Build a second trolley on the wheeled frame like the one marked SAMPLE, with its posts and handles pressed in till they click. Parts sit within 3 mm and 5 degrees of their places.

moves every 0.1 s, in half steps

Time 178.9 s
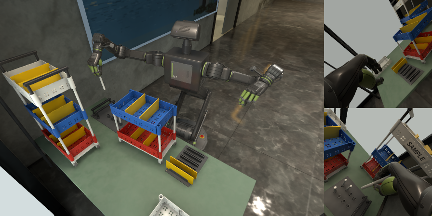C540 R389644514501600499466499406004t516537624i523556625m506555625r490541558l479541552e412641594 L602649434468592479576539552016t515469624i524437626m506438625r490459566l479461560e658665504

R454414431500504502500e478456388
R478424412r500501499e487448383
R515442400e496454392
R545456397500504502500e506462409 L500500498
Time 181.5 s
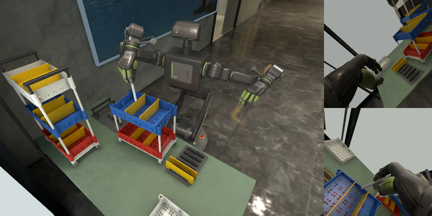C540 R457612438499600498459498409004t516537624i523556625m506555625r490542556l478542551e440608518 L602650434468592479576539552016t515469624i524437626m506438625r490459566l479461560e658665504

hold
hold
hold
B500501500
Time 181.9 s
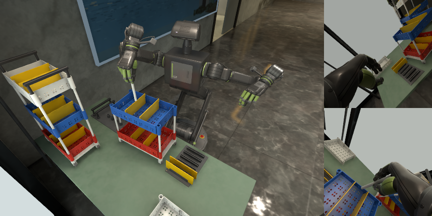C540 R457612438499600498459498409004t516537624i523556625m506555625r490542556l478542551e440608518 L602650434468592479576539552016t515469624i524437626m506438625r490459566l479461560e658665504

B501507500
B503519501
Rt499510497r499501499 B506533502
R509500493 B508544503
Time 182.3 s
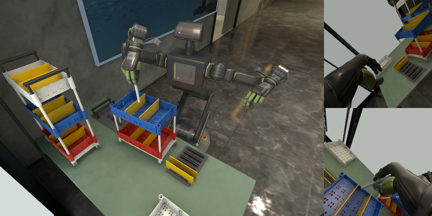C540 R464612433500600497460498408004t515537624i523556625m506555625r490543556l478542551e446608513 L610649429468592478576539552016t515469624i524437626m506438625r490459566l479461560e664665500

B509550503
B508552503
B508549503
B507542502
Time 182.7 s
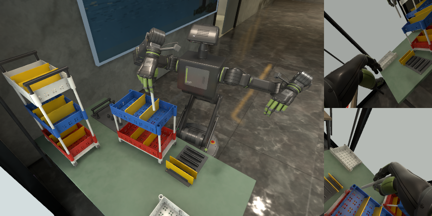C540 R484612416499600498461498408004t515536624i523556625m506555625r490543556l478542551e463608498 L629650414468592479576539553016t515469624i524437626m506438625r490459566l479461560e682665487

B506533502
B503520501
B501507501
hold
